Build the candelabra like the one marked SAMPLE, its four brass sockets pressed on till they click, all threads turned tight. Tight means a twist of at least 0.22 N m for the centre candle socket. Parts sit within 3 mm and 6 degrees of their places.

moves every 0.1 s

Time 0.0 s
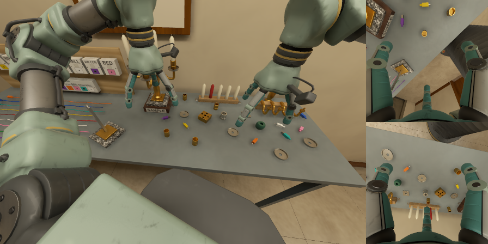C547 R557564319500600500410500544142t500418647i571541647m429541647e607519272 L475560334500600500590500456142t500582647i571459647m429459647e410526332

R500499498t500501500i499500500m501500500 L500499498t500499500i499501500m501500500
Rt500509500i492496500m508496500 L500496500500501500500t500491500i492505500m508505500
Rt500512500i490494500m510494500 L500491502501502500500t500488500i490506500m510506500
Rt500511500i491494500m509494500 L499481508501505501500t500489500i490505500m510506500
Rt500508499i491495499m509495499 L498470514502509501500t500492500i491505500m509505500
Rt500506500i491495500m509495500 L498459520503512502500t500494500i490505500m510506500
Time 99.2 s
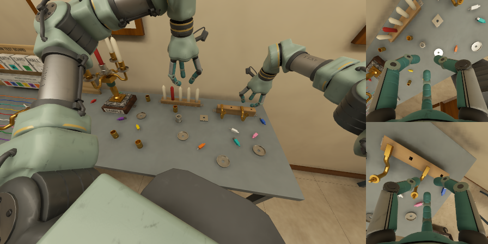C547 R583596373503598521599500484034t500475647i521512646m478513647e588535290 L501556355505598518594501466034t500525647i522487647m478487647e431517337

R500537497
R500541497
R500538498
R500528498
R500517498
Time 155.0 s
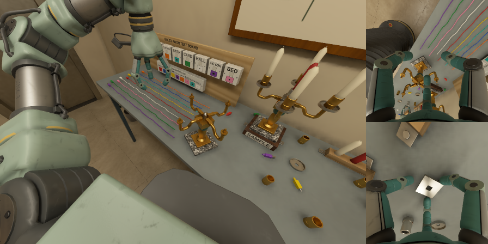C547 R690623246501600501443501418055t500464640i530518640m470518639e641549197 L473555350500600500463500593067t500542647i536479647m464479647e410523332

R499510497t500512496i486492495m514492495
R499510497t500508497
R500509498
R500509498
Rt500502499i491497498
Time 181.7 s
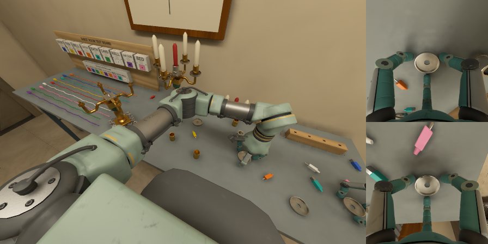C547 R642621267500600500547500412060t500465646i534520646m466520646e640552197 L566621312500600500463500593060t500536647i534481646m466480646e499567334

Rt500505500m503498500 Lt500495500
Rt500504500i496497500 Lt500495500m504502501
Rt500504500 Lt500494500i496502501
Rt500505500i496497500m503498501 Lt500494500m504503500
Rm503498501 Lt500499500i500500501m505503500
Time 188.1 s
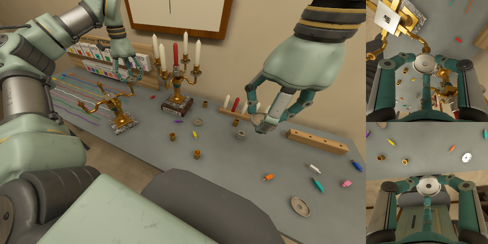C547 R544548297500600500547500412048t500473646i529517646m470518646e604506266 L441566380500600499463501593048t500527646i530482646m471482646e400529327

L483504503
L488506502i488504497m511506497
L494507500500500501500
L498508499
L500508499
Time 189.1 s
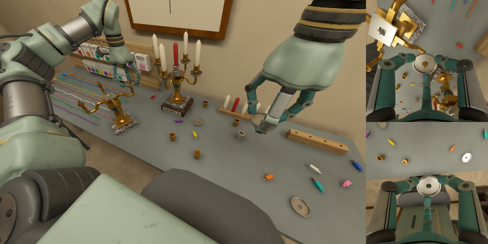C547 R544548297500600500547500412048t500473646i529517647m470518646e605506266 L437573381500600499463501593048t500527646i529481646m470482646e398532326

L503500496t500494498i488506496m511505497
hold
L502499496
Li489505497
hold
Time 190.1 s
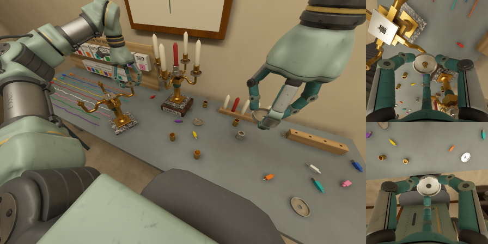C547 R544543297500600500547500412048t500473646i529517647m470518646e603504265 L437573380500600499463501593051t500529646i530482646m469482647e397533326

R500468498 L502488496t500503500i503498500m497498500
R500473498 L504478492500499500500t500500499i499500500m501500500
R501482498 L510468482500498500500t500500499
L516461470500497500500t500502500i497502500m504503500
L523459457500496500500t500503501i497502500
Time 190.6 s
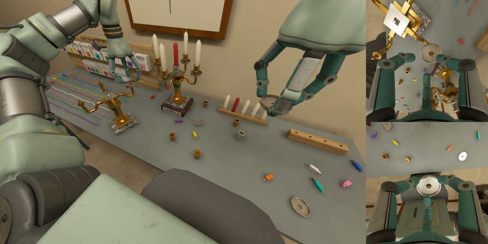C547 R544535297500600500547500412048t500473646i529517647m470518646e601497262 L441563375500600499461501592051t500531646i530482646m470482647e398529325

L529460449500495500500
L536465448500495500500e505481496
R500499498 L544472452500495500500t500501500
L553481459500494500500
L562489466500494500500i501501501
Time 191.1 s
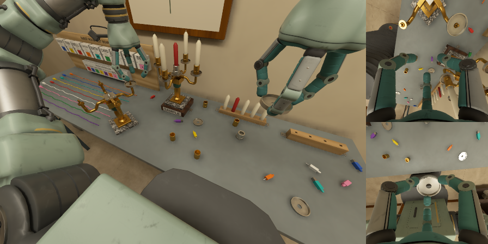C547 R544535297500600500547500412048t500473646i529517647m470518646e601497262 L457552357500600500454500589050t500533647i528483646m472483647e400522324

L568495471500494500500
L571498473500494500500
L572499474500494499500
L572500475500494499500
L570505477499494499500
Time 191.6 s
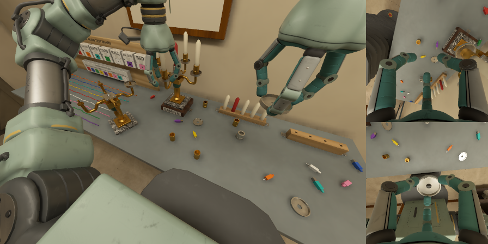C547 R544535297500600500547500412048t500473646i529517647m470518646e600497262 L484551347500600500447500585050t500533647i529484647m472483647e419520334

L569512480499494499500
L566523484500494499500
L564532488500495500500
L562539491500495500500
L561542493500494499500
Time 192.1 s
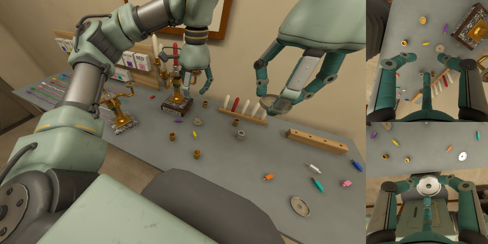C547 R544535297500600500547500412048t500473646i529517647m470518646e600497262 L510562342499600499441500581050t500533647i529484647m472483647e442525343

L561544493500494499500
L561544493501494499500
L561544493501494499500
L560544493501494499500e559534499
L560544494500494499500e557537496
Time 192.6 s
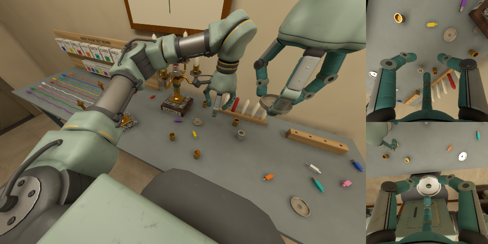C547 R544535297500600500547500412048t500473646i529517647m470518646e600497262 L534580340500600500434500575050t500533647i529484647m472483647e464537345

L560544494500494500500
L560544494500495500500
L560544494501495500500
L558543494501495499500
L554540494501495499500
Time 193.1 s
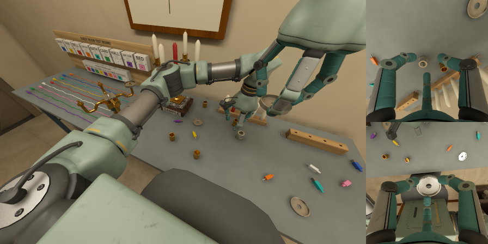C547 R544535297500600500547500412048t500473646i529517647m470518646e600497262 L558598338499600499429500570050t500533647i529484647m472483647e487550341

L543532495501495499500
L531523496
L518513498
hold
Ri489495497m510494497 L502501499
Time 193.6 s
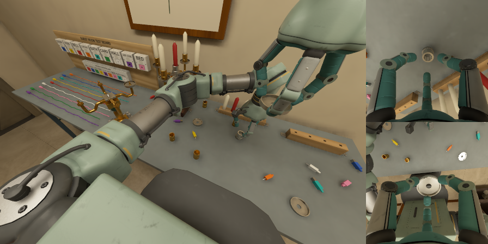C547 R544535297500600500547500412048t500473646i529517647m470518646e600497262 L568606337500600500426500568050t500533647i529484647m472483647e498556335

hold
hold
hold
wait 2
R498499500 L497499500
hold
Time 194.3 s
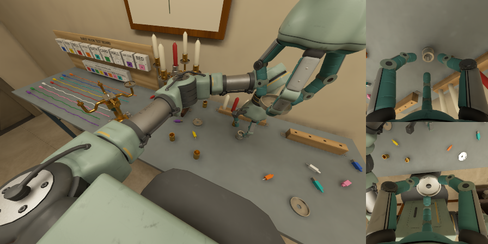C547 R544535297500600500547500412048t500473646i529517647m470518646e600497262 L568606337500600500426500568050t500533647i529484647m472483647e498556335

hold
hold
hold
L499506499
L499513500
L499523501
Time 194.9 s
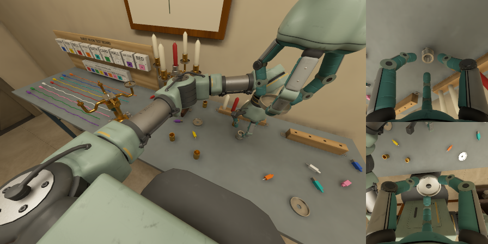C547 R543535297500600500547500412048t500473646i529517647m470518646e600497262 L568608337500600500426500568050t500533647i529484647m472483647e498557335

L499527501
L499524500
L499517500
hold
L499503499
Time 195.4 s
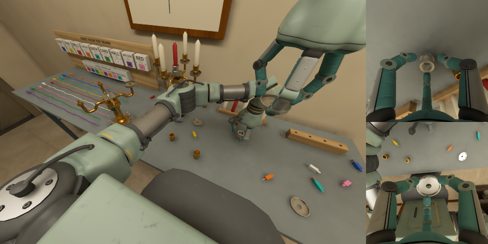C547 R543535297500600500547500412048t500473646i529517647m470518646e599497262 L568617338500600500426500568050t500533647i529484647m472483647e498563334

hold
hold
hold
Ri488494496m512495496 Lt500496500i495502500m503502500
Ri488493496 Lt500495500i495503500m504503500
Lt500495500i495503500
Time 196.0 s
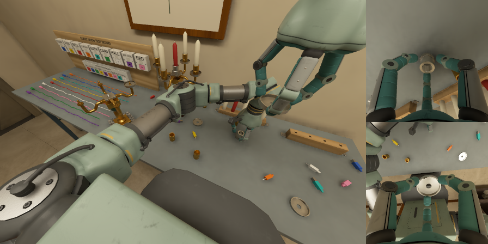C547 R543535297500600500547500412048t500473646i529517646m470518646e600497262 L568617338500600500426500568043t500529647i525486647m474485647e498563334

Lt500495500i495503500m504502500
Ri487494496 Lt500495500i495503500m504502500
Lt500495500i495503500m504502500
Lt500495500i494503499m504502500
Lt500495500i494503499m504502500
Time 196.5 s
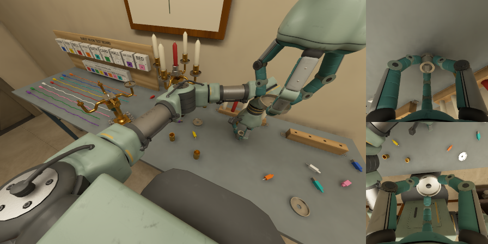C547 R543535297500600500547500412048t500473646i529517646m470518646e600497262 L568617338500600500426500568030t500523647i519489647m479488647e498563334

Lt500499500i499500500m504502500
Lt500499500i499501500m501500500
Lt500496498i495504497m505503498
Lt500492497i490506495m508505496
R499499498
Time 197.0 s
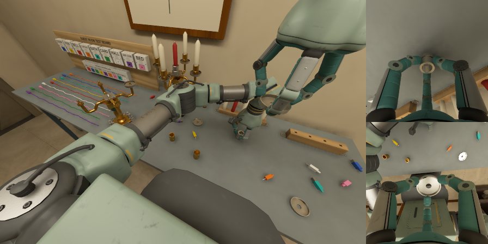C547 R543535297500600500547500412048t500473646i529517646m470518646e600497262 L568617338500600500426500568026t500521647i518489646m481489646e498563334

R505499495 L499495499i492505496
R514499491 L498491499m507504497
R528498485 L493480498
R538498480 L486470497
R538498479 L473459495
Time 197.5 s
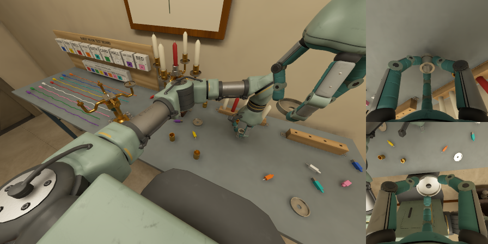C547 R552535293500600500547500412048t500473646i529517646m470518646e605498256 L566611337500600500426500568026t500521647i517489646m481489646e496560335

R531499482t501507498i487495496m511493497 L462451494t500493497i492506496m509504496
R518499489 L452447493t500492497i491507496m510505496
R508499495 L446445493t500491496i489508495m511506495e456472518
Re502503500 L444444493
L444443492
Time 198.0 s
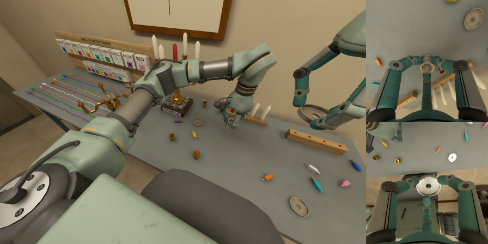C547 R559536290500600500547500412048t500473647i529517646m470517646e612499250 L548591335501600501426500568026t500521646i517490647m481489646e481550343

L445444491
L445443491
L445443491
L445444491
L446445492
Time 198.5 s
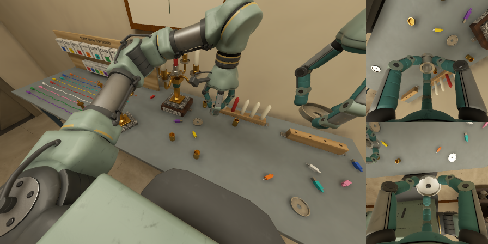C547 R559535290500600500547500412048t500473647i529517646m470517646e612499250 L526569332501600501426500568026t500521646i517490647m481489646e463535345

L449449492
L459458493
Ri488494496m512495496 L470469494e472473492
L482481496
hold
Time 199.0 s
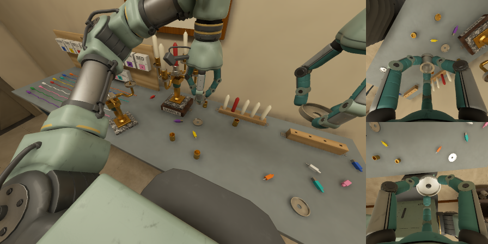C547 R559535290500600500547500412048t500473647i529517646m470518646e612499250 L513555330500600500426500568026t500521646i517490647m481489646e450523343

hold
hold
L500498499
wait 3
R499498497 L500498498
hold
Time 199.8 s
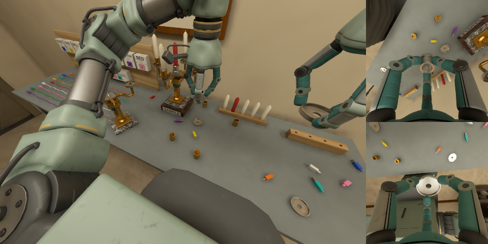C547 R559535290500600500547500412048t500473647i529517646m470518646e612499250 L512555330500600500426500568026t500521646i517490647m481489646e449522342

hold
R500499498
hold
R500499499
hold
L500499499 B500501500
B499506500
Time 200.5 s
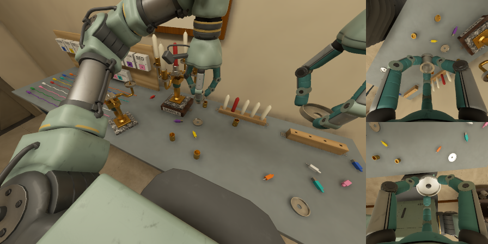C547 R559535289500600500547500412048t500473647i529517646m470518646e612499250 L512555330500600500426500568026t500521646i517490647m481489646e449522342

B498514500
B498522500
B497530500
B496537500
B496543500
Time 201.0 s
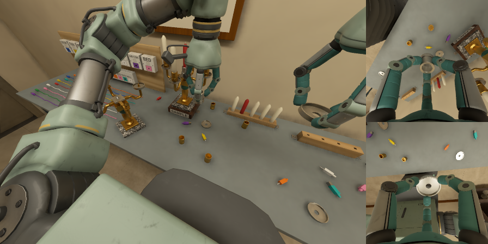C547 R559535290500600500547500412048t500473647i529517646m470518646e613499250 L512555330500600500426500568026t500521646i517490647m481489646e450522342

B496548500
B495554499
B494558499
B493562500
B493566500
